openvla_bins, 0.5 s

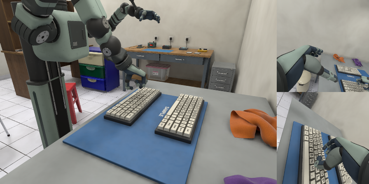R -9 -10 669, -1 92 40, 93 -14 34, 15, tips 14 20 91, 14 59 92, 5 37 62, -8 34 55. L 62 -408 927, 1 73 -68, -100 7 6, 81, tips 13 10 103, 18 -89 104, 3 -89 105, -11 -90 102. Base. Camera 311, 0 -93 -37

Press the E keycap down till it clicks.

128 132 135 122 139 130 48 128 128 128 128 128 128 128 128 128 128 128 128 128 128 128 128 128 128 255 128 128 128 128 128 128 128 128 128 128 128 128 128 128 128
